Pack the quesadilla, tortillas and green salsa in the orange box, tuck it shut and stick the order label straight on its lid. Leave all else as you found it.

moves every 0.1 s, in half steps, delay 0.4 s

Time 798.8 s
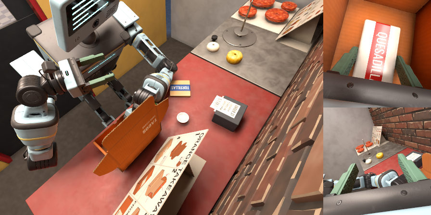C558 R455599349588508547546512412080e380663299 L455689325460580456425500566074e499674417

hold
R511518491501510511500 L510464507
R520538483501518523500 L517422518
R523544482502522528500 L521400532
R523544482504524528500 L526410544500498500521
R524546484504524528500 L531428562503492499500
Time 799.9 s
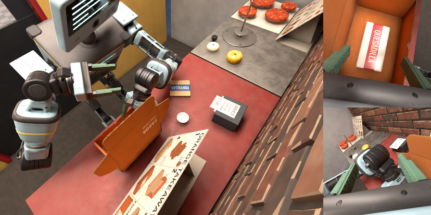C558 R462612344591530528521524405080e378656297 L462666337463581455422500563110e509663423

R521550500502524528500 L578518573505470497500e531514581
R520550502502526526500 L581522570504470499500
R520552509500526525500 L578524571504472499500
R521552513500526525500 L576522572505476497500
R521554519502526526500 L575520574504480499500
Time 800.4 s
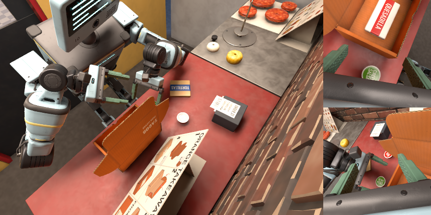C558 R467624342585553509493528404080e385649298 L478664360476583450409499542110e519666443

R522558524502526526500e550476522 L574520576504482499500
R523560533501526523500e543458522 L572520577503482499500
R523560541499528523500e545448525 L570518577503484499500
R523564552499528523500e550440533 L569518579503486499500
R524568562500528521500e557432545 L564516575503486499500
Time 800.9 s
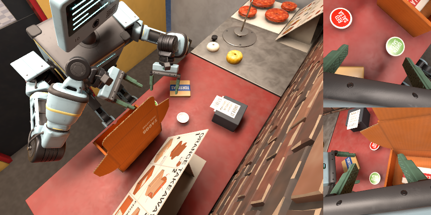C558 R473639345569571491464524410080e397644302 L499670379489585449402499520110e524669469

R524566571498528518500e564436556 L539510548
R523564574499526516500e570448571
R522566576500526515500e572466577
R521564578500526515500e571476586
R523564581499526516500e568486591
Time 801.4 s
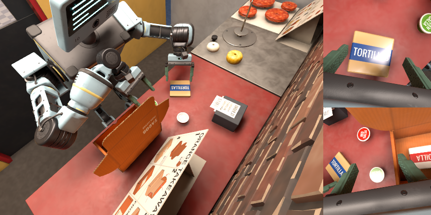C558 R480656358549583475437514423080e412628313 L517675399497587450400500506110e522668492

R521558574498524514500e563504591
R513536546498516508500e537510556
hold
hold
hold
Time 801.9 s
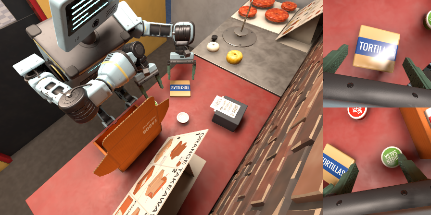C558 R486673379529589464419502441080e431623336 L518675400497587450400500506110e522668492

hold
R501490503e500500500 L500490500e497490501
R500472500e498492499 L500472500e496474501
R500456500e496480501 L500456500e496460499
R500450500e496474501 L500450500e497456497
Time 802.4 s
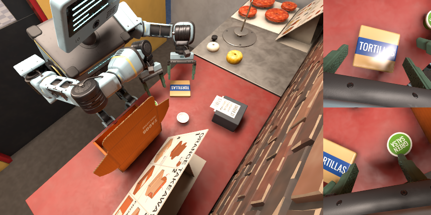C558 R487676383525589462417500445080e432624339 L518675400497587450400500506110e522668492

R500448500e495470503 L500448500e497454497
R500452500e495470503 L500452500e496454499
R500466500e497476501 L500466500e494460505
R500484500e498490499 L500484500e494474505
Re500500500
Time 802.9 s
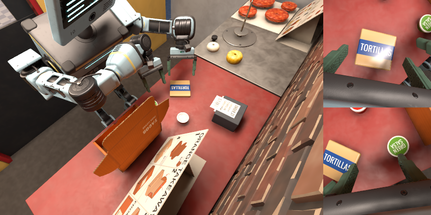C558 R487666383525589462417500445080e432618339 L518665400497587450400500506110e521658491

hold
hold
hold
R497502497
R484520478e483488476
